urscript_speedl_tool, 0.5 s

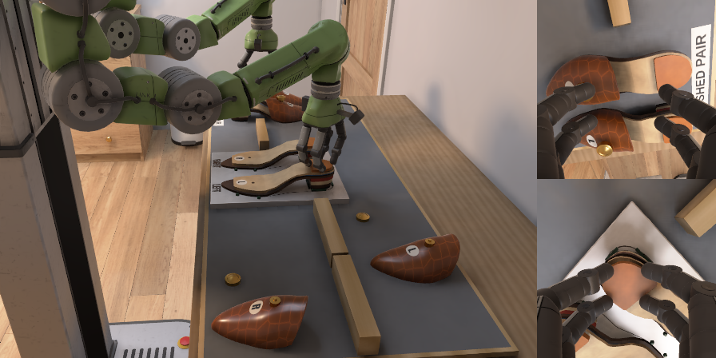R 118 480 965, 1 100 2, -64 2 -77, 25, tips 19 -19 144, 18 22 145, -18 21 145, -18 -23 146. L -16 440 1402, 0 100 0, -99 0 14, 61, tips 19 38 146, 18 -38 146, -18 -39 147, -18 38 147. Base. Camera 565, 0 48 88, 100 -1 0

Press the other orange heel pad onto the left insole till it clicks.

speedl(in_tool([-0.002, 0.000, -0.006, 0.00, 0.00, 0.00]), a=5) # right
rq_move(234) # right
set_thumb([0.000, 0.000, 0.000]) # right
set_index([0.000, 0.000, 0.000]) # right
set_middle([0.000, 0.000, 0.000]) # right
set_ring([0.000, 0.000, 0.000]) # right
speedl(in_tool([0.000, 0.001, 0.000, 0.00, 0.00, 0.00]), a=5) # left
rq_move(132) # left
set_thumb([0.000, 0.000, 0.000]) # left
set_index([0.000, 0.000, 0.000]) # left
set_middle([0.000, 0.000, 0.000]) # left
set_ring([0.000, 0.000, 0.000]) # left
set_base([0.000, 0.000, 0.000])
